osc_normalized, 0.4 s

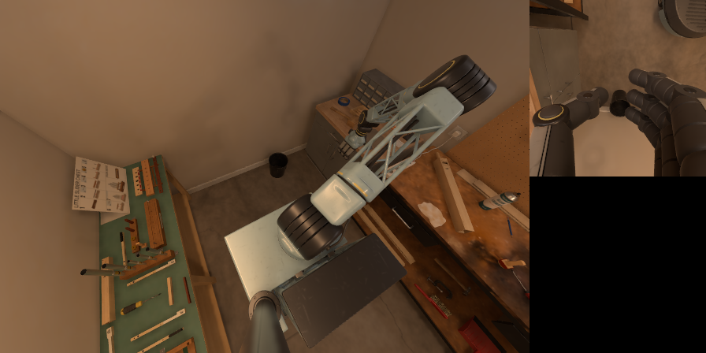R 378 -637 326, 0 0 -100, 0 100 0, 24, tips 0 -25 176, 30 23 178, 0 23 178, -30 23 178. Base. Camera 0 171 1228, 45 -24 -86, -47 -88 0

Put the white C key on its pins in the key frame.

[0.007, 0.005, 0.003, 0.000, 0.000, 0.000, 0.68, 0.000, 0.000, 0.000, 0.000, 0.000, 0.000, 0.000, 0.000, 0.000, 0.000, 0.000, 0.000, -0.005, 0.000, 0.234]
